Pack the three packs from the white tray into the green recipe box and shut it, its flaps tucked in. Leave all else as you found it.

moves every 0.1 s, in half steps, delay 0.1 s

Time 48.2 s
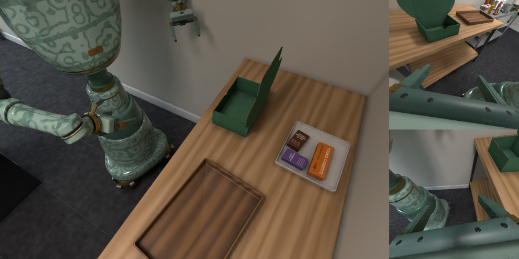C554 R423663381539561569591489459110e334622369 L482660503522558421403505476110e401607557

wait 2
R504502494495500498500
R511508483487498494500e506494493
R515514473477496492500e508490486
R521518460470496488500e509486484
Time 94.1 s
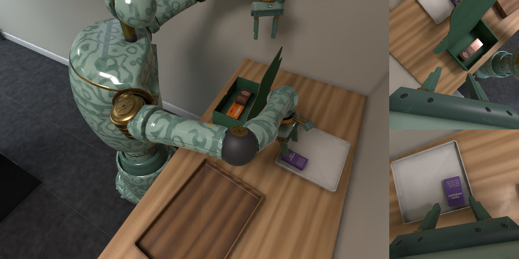C554 R579682355533591474439500421067e517613315 L563634455502593463400500493059e498604503

R516544487
R515540488
R511532489
R508524493
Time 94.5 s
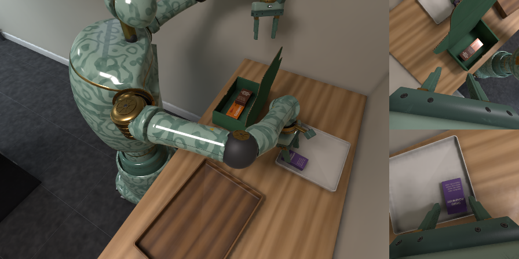C554 R583692352533591474439500421067e519620316 L563634455502593463400500493059e498604503

R503514497
hold
hold
R499498498500500500460
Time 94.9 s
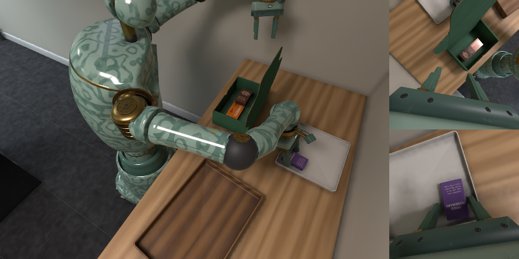C554 R584695351533591474439500421067e519621316 L563634455502593463400500493059e498604503

R499498498500500500460
R498498501500500500460
R498498501500500500490
R500496500500500500490
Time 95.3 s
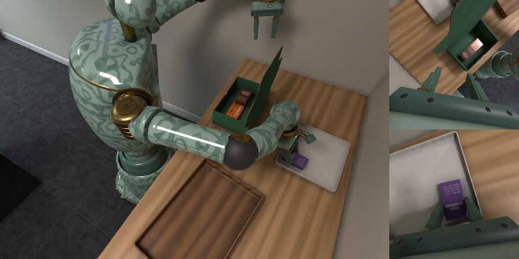C554 R584695351533591474439500421048e519621316 L563634455502593463400500493059e498604503

R500484500500500500490
R498468501
R498458501
R498460501
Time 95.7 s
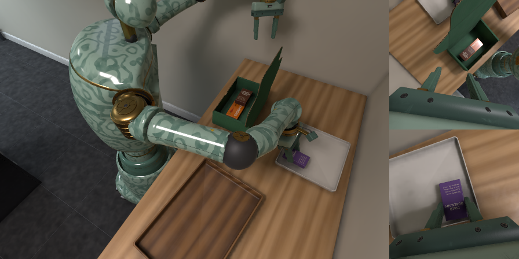C554 R584690351533591474439500421048e519619316 L563634455502593463400500493059e498604503

R500474500
hold
hold
hold
R489472494
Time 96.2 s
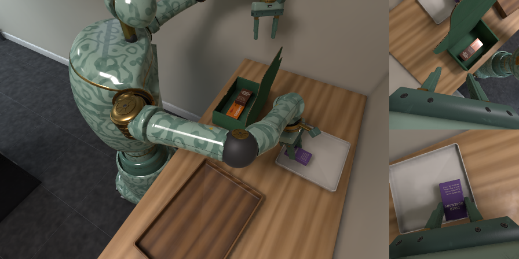C554 R584686351533591474439500421048e518616315 L563634455502593463400500493059e498604503

R475444486500502500500
R458430476503504501500
R442426467503504503500e459450450
R429428466501504504500e454452447
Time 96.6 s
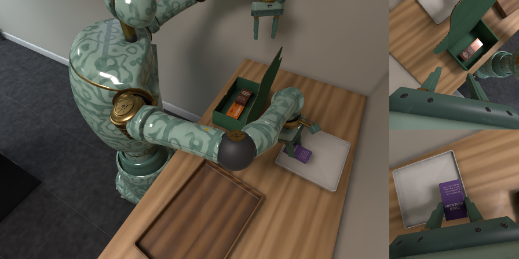C554 R579676348533591474438501422048e514611310 L563634455502593463400500493059e498604503

R421434469500504504500
R414444482501504504500
R406452496501504504500
R400458509500502504500
